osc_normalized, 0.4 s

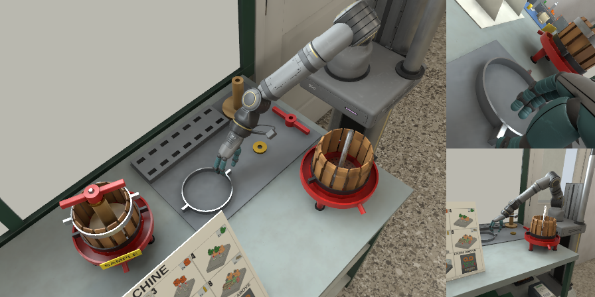R 597 -12 46, 14 0 -99, 99 0 14, 33, tips 13 16 104, 20 62 105, 6 62 105. Base. Camera 1014 494 1024, -37 -46 -80, -73 69 -6

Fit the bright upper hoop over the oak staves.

[0.000, -0.002, -0.121, 0.000, 0.000, 0.000, 0.18, 0.000, 0.000, 0.000, 0.000, 0.000, 0.000, 0.000, 0.000, 0.000, 0.000, 0.000, 0.000]
